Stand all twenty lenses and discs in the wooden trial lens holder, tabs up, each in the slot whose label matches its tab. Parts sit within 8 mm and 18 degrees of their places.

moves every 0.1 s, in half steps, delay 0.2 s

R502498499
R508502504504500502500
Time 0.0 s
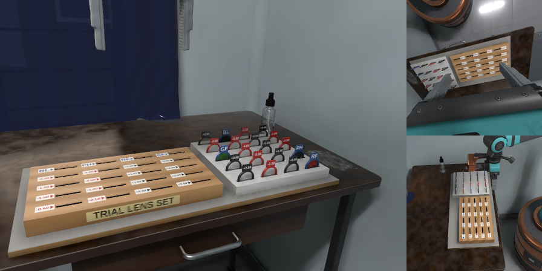C521 R482510366500600500408500460110

R516508511509498505500
R531518524516496508500
R545530536523494513500
R564544549527494515500
R579554560528494516500
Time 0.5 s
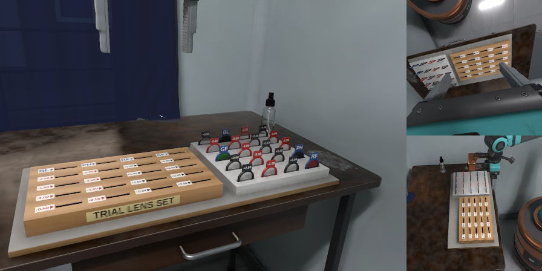C521 R484512367498600504409500459110

R590560567528494516500
R595564571529494515500
R596564572529494515500
R596564572529494515500
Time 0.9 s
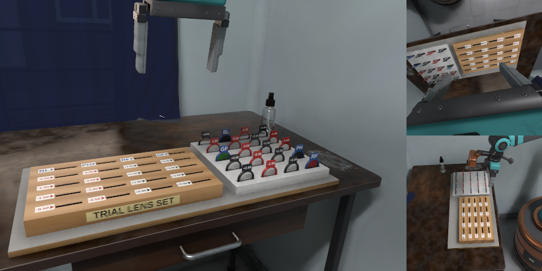C521 R495520377489598518410498456110

R595564571529494515500
R595564571531494514500
R595564571531496514500
R595566571531496514500
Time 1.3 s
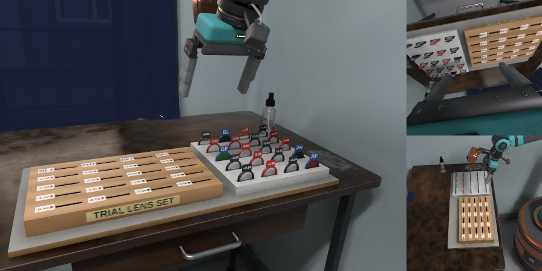C521 R510531389479592532412497452110

R593570567529496515500
R590572564529494515500
R581572559529494515500
R568568551531496514500
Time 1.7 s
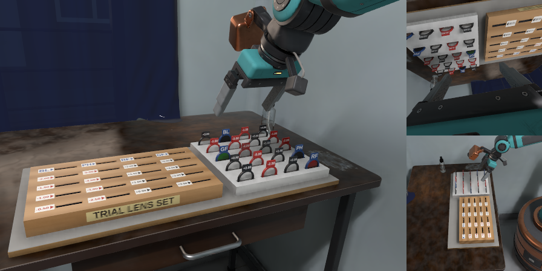C521 R525543401470584546414498449110

R551560539528496514500
R536552527525498513500
R523538517520498510500
R513524507515500506500
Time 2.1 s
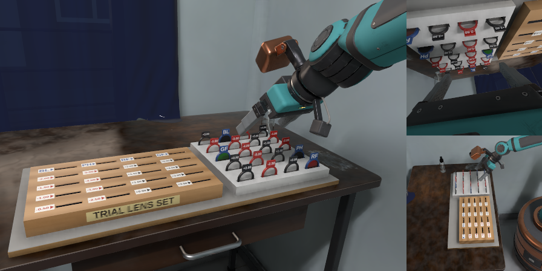C521 R537555410460571558417499445110

hold
hold
hold
hold
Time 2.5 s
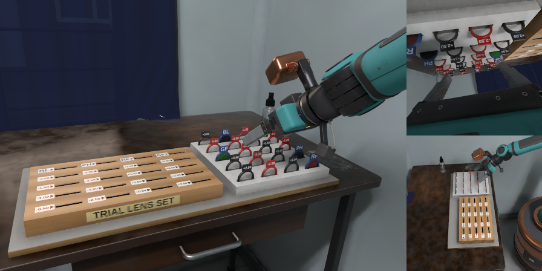C521 R540560412457564563417500444110

hold
hold
hold
R500496497
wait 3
R494498512
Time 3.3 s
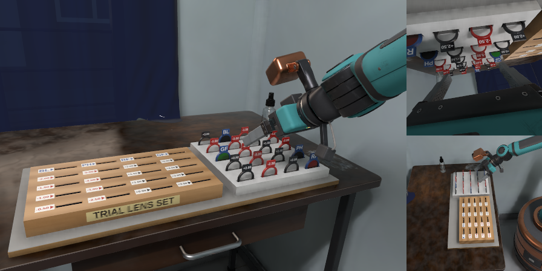C521 R540559412457564564417500444110

R488500527
R476502551
R467502569
R459502585
R457502594
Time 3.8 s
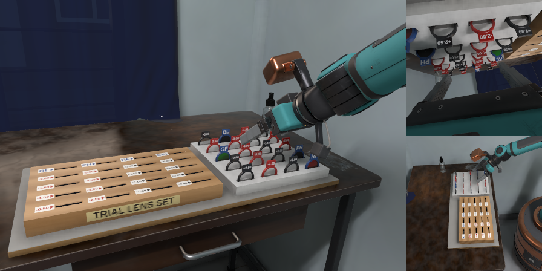C521 R538560416457564564417500444110

R461502586
R467500571
R479498544
R488496524
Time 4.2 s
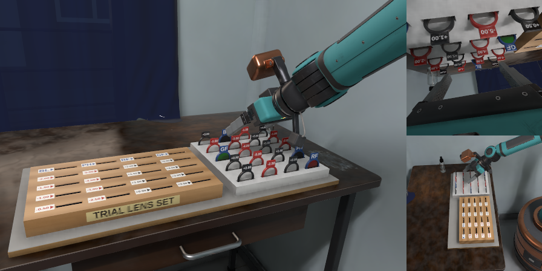C521 R531561430458565563417500444110

hold
hold
hold
R499498496496508501460
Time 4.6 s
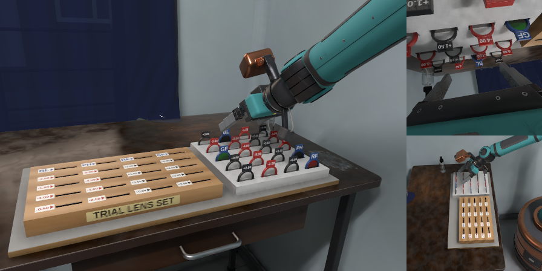C521 R528561436457564564417500444110

R500498490490516503460
R502496483485526504460
R503494478482532506460
R504492472479536506467
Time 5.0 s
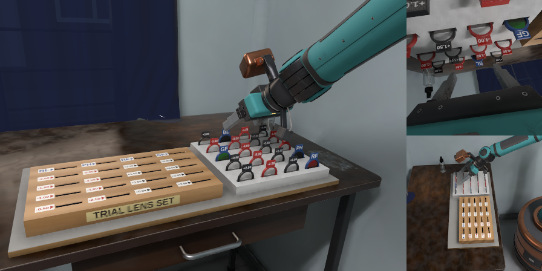C521 R528561436459566564415498447074

R501492466479538506500
R503492462478540507500
R503494458478540507500
R503494458476542506500
